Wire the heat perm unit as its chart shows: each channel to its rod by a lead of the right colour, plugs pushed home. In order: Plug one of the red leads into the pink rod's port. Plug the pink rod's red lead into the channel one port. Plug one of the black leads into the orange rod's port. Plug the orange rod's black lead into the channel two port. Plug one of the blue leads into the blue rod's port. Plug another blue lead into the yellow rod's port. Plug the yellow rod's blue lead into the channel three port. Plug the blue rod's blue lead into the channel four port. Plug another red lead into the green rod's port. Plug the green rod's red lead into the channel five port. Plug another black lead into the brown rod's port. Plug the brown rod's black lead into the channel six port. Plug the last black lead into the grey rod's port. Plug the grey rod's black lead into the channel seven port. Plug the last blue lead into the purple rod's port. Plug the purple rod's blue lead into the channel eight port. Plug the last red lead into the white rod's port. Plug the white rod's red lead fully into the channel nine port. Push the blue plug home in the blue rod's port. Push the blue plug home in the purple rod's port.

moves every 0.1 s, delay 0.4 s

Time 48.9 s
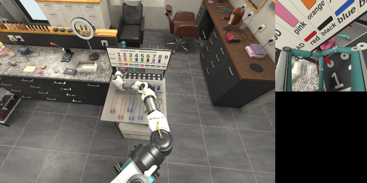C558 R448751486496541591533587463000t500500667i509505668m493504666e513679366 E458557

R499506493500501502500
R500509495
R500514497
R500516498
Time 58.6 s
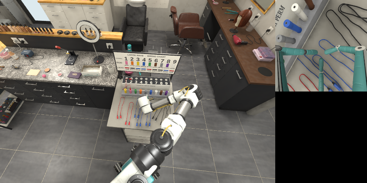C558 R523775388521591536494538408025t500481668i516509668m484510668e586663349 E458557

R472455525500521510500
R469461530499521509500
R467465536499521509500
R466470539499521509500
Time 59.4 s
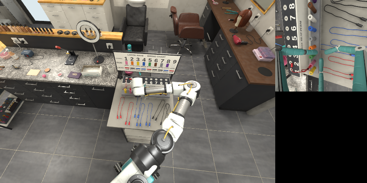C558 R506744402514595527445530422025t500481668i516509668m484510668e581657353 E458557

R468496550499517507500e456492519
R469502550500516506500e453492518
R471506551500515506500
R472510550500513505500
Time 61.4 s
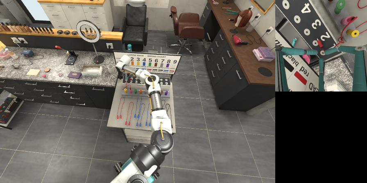C558 R473753457503599517407509465025t500481668i516509668m484510668e523664370 E458557

R501508499t500505500i496497500m504498500
Rt500505500i496497500m504498500
Rt500500499i500500501m504498500
Rt500499499m504498500
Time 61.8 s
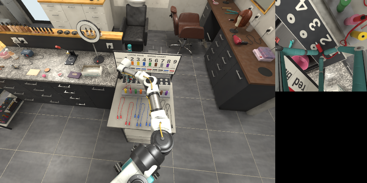C558 R474763457503599517407509465019t500484668i513508668m486508668e521668369 E458557

Ri501500500m504498500
Rm505498500
Rm505497500
Rt500501499i499499500m501499498
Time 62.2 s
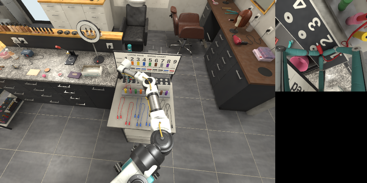C558 R474765458503599517407509465010t500488668i510506667m491505668e519669369 E458557

Rt500504498i496497499m503498497
Rt500507497i493496497m506497495
Rt500506497i493496497m507497496
Ri494497498
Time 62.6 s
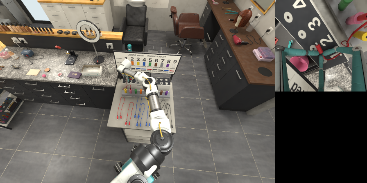C558 R474765458503599517407509465008t500486667i510506666m495503668e519669369 E458557

R501497497t500502499
R500491496t500504498i491496496m509497495
R500483495t500505498
R499474491500502500500i491496496
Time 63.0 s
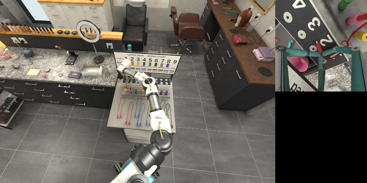C558 R474765458503599517407509465003t500492665i509504666m496500666e519669369 E458557

R499468486500504501500
R498462479500507501500
R497457472499510502500m509496495e527477502
R496455464498513502500
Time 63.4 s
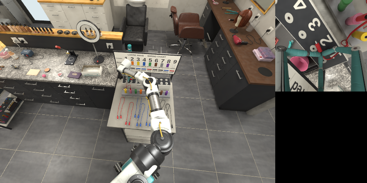C558 R474763457503599517407509465002t500492665i509504666m496500666e521668369 E458557

R496457457497516503500t500505497i490495495m510496494
R496466450497518503500t500506497i488495494m511495493
R496475444497520503500t500507496i487494493m513495492
R495485440497521503500t500508496m513494492
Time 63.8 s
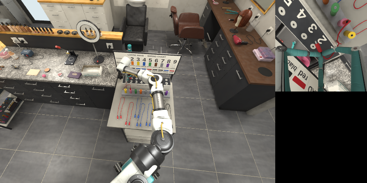C558 R473752452503599517404508472001t500493665i509504666m496500666e530662370 E458557

R495493437496522503500e526496495
R495503437496522503500e522499495
R494511439496522503500i486493493
R494522442496521502500
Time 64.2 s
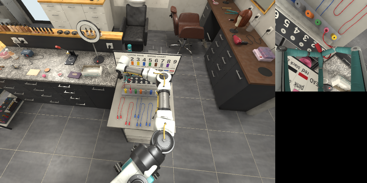C558 R471740437502599514400504492001t500493664i509504666m496500667e542655369 E458557

R493529446496520502500
R493534449496520502500
R493537451497519502500
R493540453497519502500
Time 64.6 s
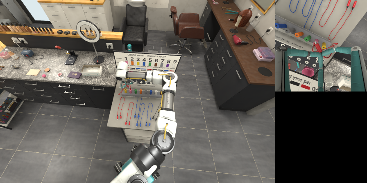C558 R470740416502599510402500517000t500494664i509504666m496501667e550655367 E458557

R494543456497518502500e499517499
R494547461497518502500e494518500
R495550466497517501500e492519500
R496553472497517501500e492523499
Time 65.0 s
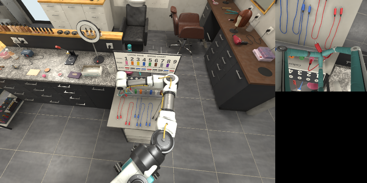C558 R467751398502600506408499540000t500494665i509504666m496500667e552659367 E458557

R497553477498516501500e490524499
R498550482498513501500
R499544486499510501500
R499536491
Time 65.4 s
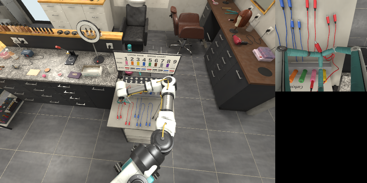C558 R465767385501600503419499559000t500494665i509504666m496500667e550665367 E458557

R499529495500503501500
R500522498
R500517498
hold
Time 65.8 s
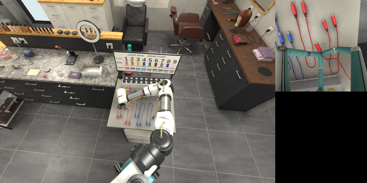C558 R464785378501600500430501571000t500494665i509504666m496500667e546673367 E458557

R500504498
hold
hold
hold
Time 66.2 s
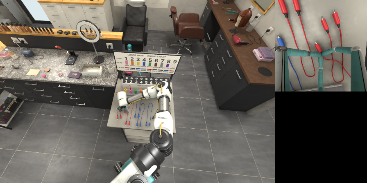C558 R464794377500600499432501573000t500494665i509504666m496500667e544678366 E458557

R500499499
R500500499
Rm514494491
hold
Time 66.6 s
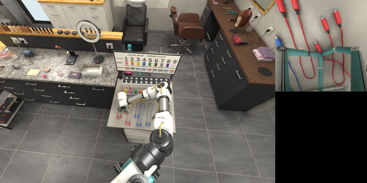C558 R464795377500600499432500573000t500494665i509503666m496500667e544678366 E458557

hold
R500499499t500506497i488495494m511495493
Rt500499499i496499497m502501496
R500498499t500491502i504504500m492507499
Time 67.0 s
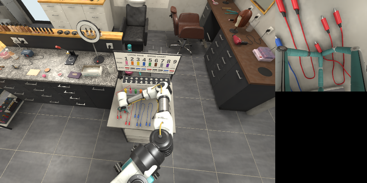C558 R464795377500600499432500573000t500494664i509503666m496500667e544678366 E458557

Rt500488503i507506501m488509500
R500497499i508505503m488509502
R500496499i505503502
R500493499i501500500m499501500
R499489499m501499500
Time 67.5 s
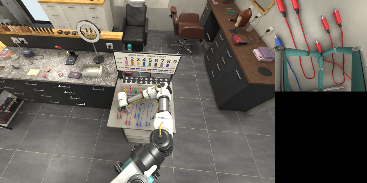C558 R464795377500600499432500573009t500488665i510506666m492504665e544678366 E458557

R498484501500499500500
R496482504500497500500
R493483511500492500500e495490503
R489486519500486500500
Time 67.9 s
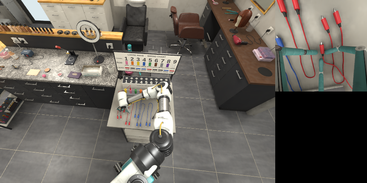C558 R464794377500600500432500573026t500481667i516510668m483510667e544678366 E458557

R485488526500482500500
R484490527500478500500
R488492520501466500500
R494495509501453500500e490494503
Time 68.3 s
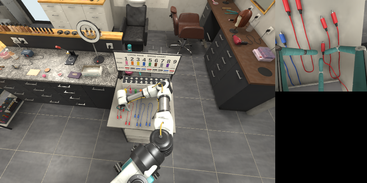C558 R463789380500600500428500570024t500481667i516509667m484509667e544676367 E458557

R499498502501443500500
R500498499500439500500
R500499498500438500500
R500498498500438500500e498495501
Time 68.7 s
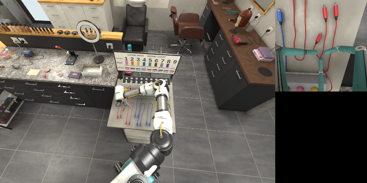C558 R458786388500600499410500544024t500481667i516509667m484509667e539674368 E458557

R500499498501438500500
R500499498501438500500
R500499499500438500500e497495501
R500498499500438500500
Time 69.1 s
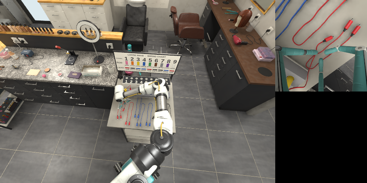C558 R458786389500600500403500475024t500481667i516509667m484509667e538672368 E458557

R500498499500439500500
R500499498500439500500e498494501
R500499498500439500500
R500498499501438500500
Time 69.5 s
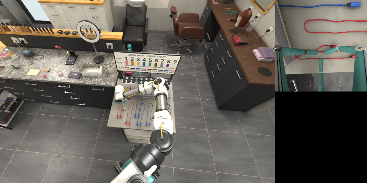C558 R458786389500600500445500416024t500481667i516509667m484509667e537670369 E458557

R500498499501438500500
R500498498501441500500e497497501
R500499498500459500500
R500499498500478500500
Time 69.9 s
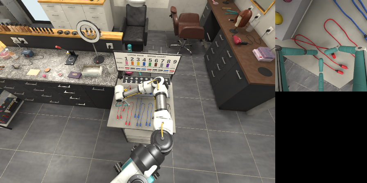C558 R458786389500600500514500401024t500481667i516509667m484509667e536668369 E458557

R500499499
hold
hold
R501496497503507499500
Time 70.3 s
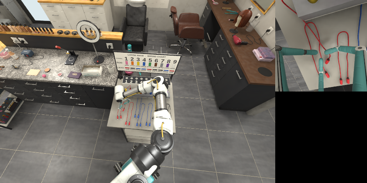C558 R458786389500600500569500428024t500481667i516509667m484509667e535667369 E458557

R503493495506513498500
R505491493508518498500
R506490492508519498500
R506491492508519498500
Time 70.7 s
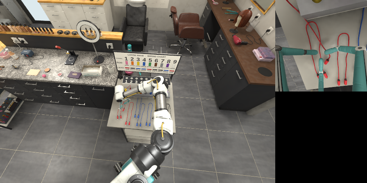C558 R458786389500600500571500430024t500481667i516509667m484509667e535666369 E458557

R505492493509519497500
R505493493509519498500
R505495492509519498500e498501500
R506496493509519499500e498502500
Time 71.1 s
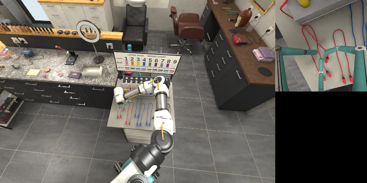C558 R460783388503600508556505417024t500481667i516509667m484509667e537666369 E458557

R505498493510519499500e495504500
R505499493510519500500e496504500
R505500493510519500500e494506500
R505500493510519500500e496508499
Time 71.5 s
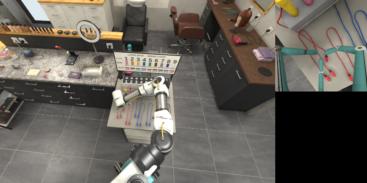C558 R462782386508598517536513408024t500481667i516509667m484509667e537667369 E458557

R505500493510517500500e494509499
R503499494507512500500
R502499496504506500500
hold
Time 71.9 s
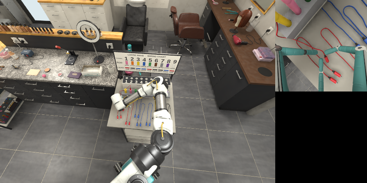C558 R464781385513596526514524404024t500481667i516509667m484509667e535667369 E458557

R500499499
hold
R499500498
R497504496
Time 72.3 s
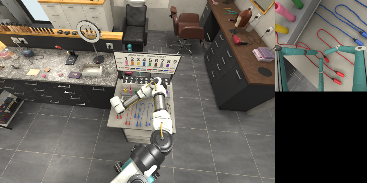C558 R466781384517593532501532405024t500481667i516509667m484509667e534670369 E458557

R494510493501501500500
R492514491501501499500
R492516491501501499500
R495516495501501499500
R498515498t500503500i498499500m502499500
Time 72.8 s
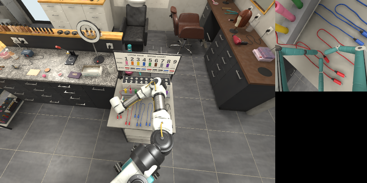C558 R465782384517593532501532405024t500481667i516509667m484509667e533670369 E458557

R501512501t500505500i496498500m504498500
R501509502t500505500i496498500m504498500
R501505501t500505500i496498500m504498500
Rt500505500i496498500m504498500
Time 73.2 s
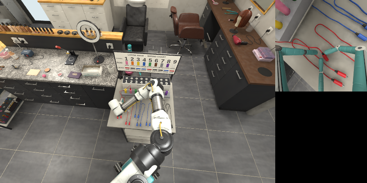C558 R463788382519593532500533406024t500481667i516509667m484509667e528674369 E458557

Rt500505500i496498500m504498500
Rt500505500i496498500m504498500
Rt500505500i496497500m504498500
Rt500505500i496497500m504498500
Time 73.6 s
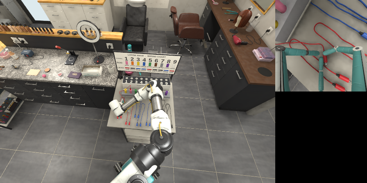C558 R463792383519593532500533406012t500488667i511506667m489506667e527676368 E458557

Ri496497500m504497500
Rt500502499i498499499m502498499
Rt500504498i496498498m504497498
Ri496498497
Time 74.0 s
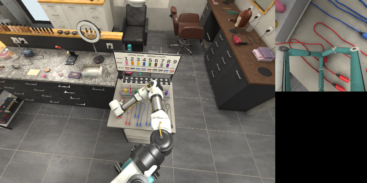C558 R464792383519593532500533406000t500495668i506504668m494504668e527676368 E458557

hold
R500498499
R500494499
R501489499500501500500t500503498
R503486501501504500500t500499498i500500498m500500498
R507486503501508500500t500492499i506503499m494503499
R511486506501512499500t500487500i510505500m490505500
R513486507501515499500t500489501i509505501
R515485508502517498500m495503500
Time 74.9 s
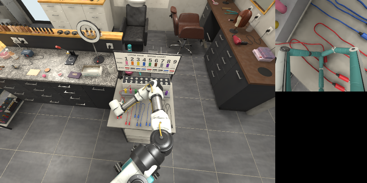C558 R464790383519593532500533406000t500496668i505503668m495504668e528676368 E458557

R515486508502517498500
R516485508502517498500e504493501
R515487507502516498500e504494501
R510490505502511498500e502494501
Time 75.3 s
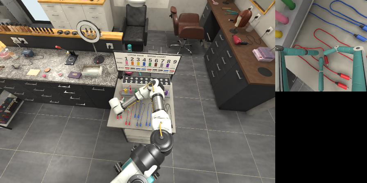C558 R467786385523592531489534407020t500483668i514508668m486508668e530674369 E458557

hold
R501497499
hold
R500499498500500500500
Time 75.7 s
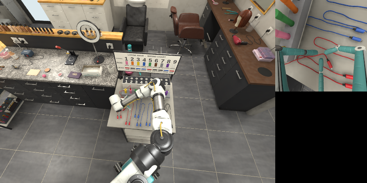C558 R473782388531591527471536411024t500482668i516509668m484509667e531672369 E458557

R500500498499500501500
R496505496496500506500
R492511493491500511500
R489515490488500515500
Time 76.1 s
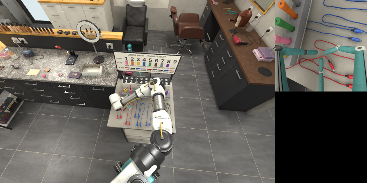C558 R474780388533590527468538413024t500482668i516509668m484509667e531671369 E458557

R488516490487500516500
R488517490487500516500
R488517490487500516500
R490517492490500514500
